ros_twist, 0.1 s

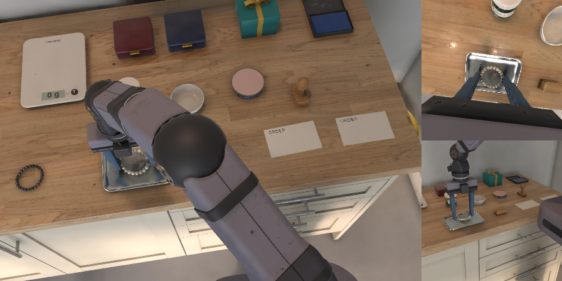R 471 282 37, 0 0 -100, 0 -100 0, 69. Camera 40 133 981, 43 -3 -90, -15 -99 -4

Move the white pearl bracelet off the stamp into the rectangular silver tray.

twist: {linear: {x: -0.002, y: 0.003, z: -0.056}, angular: {x: 0.00, y: 0.00, z: 0.00}}
gripper: {position: 0.065}
